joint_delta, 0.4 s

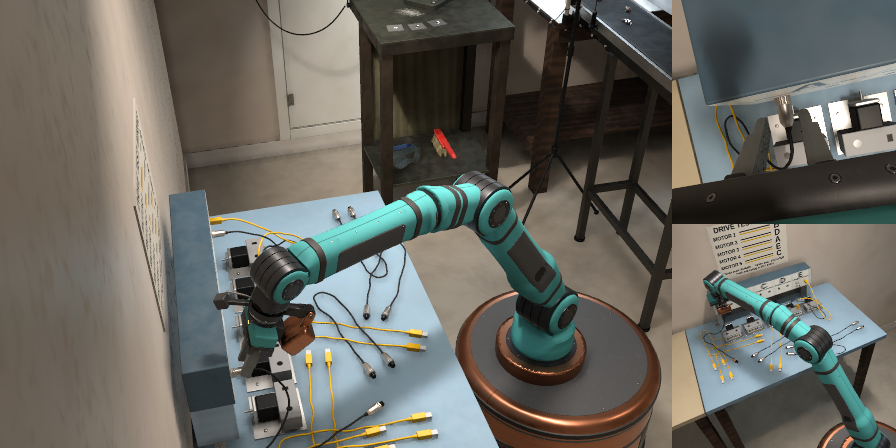R joints -21 28 56 -10 75 -152, 958 302 173, 38 -3 -92, -10 -99 -1, 31. Base. Camera 1072 1379 1283, -22 -77 -59, -95 31 -4

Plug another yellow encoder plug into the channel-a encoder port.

R480482508608625562500 B500500500
